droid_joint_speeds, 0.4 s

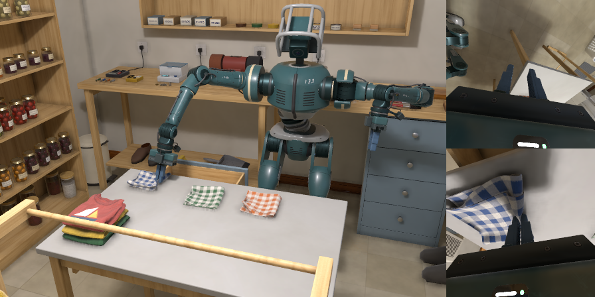R joints -66 146 8 63 146 -31 -5, 600 -481 820, 33 -12 -94, 4 99 -11, 4. L joints 97 82 -81 119 93 -88 -42, 409 350 988, 26 -8 -96, 95 19 24, 29. Torso joints 330. Base. Camera 1990 285 1661, -86 -30 -41, -32 95 -2

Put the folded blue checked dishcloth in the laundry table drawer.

[0.08, -0.20, 0.28, -0.07, -0.25, -0.28, -0.03, 1.00, 0.00, 0.00, 0.00, 0.00, 0.00, 0.00, 0.00, 0.74, 0.001, 0.000, 0.000, 0.000]
